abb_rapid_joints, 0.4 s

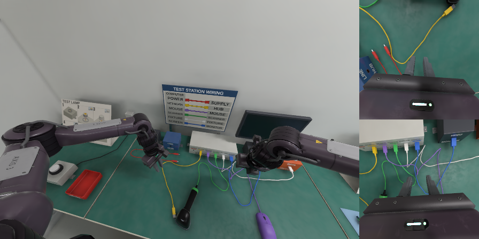R joints 103 52 -114 117 -65 -17 151, 494 -206 179, 35 0 -94, 0 -100 0, 36. L joints 81 53 -96 104 -73 2 27, 437 195 115, -8 -19 -98, -93 38 0, 20. Torso joints 786. Base. Camera 140 19 708, 76 17 -63, 22 -98 0
T_ROB_R: MoveAbsJ [103.5,52.4,-113.8,116.7,-65.0,-16.7,151.5], vmax, fine, tool0;
T_ROB_R: g_MoveTo 35.9;
T_ROB_L: MoveAbsJ [80.8,53.4,-95.6,103.7,-72.8,2.0,27.3], vmax, fine, tool0;
T_ROB_L: g_MoveTo 19.8;
Set_torso [786.4];
Set_base [0.0,0.0,0.0];

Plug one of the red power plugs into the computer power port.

T_ROB_R: MoveAbsJ [103.3,52.4,-113.9,116.7,-64.8,-16.9,151.4], vmax, fine, tool0;
T_ROB_L: MoveAbsJ [83.9,45.1,-104.1,100.9,-71.1,2.5,9.4], vmax, fine, tool0;
Set_torso [787.9];
